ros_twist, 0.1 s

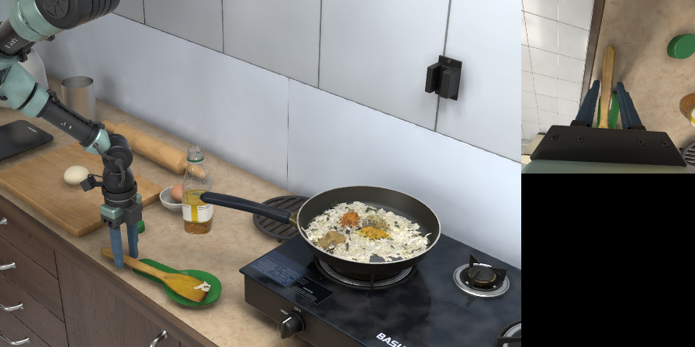R 47 225 23, 0 0 -100, 58 81 0, 32. Camera 316 -1147 994, 1 87 -49, 100 -1 0

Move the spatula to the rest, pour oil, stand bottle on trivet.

twist: {linear: {x: 0.000, y: 0.001, z: 0.039}, angular: {x: 0.00, y: 0.00, z: 0.00}}
gripper: {position: 0.032}
